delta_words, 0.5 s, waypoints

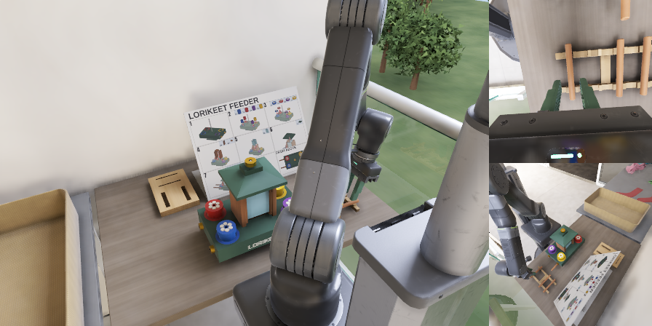R 282 674 786, -23 97 -10, -39 0 92, 30. Base. Camera 738, -3 57 82, 100 6 0

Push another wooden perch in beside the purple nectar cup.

R left 1 down 40
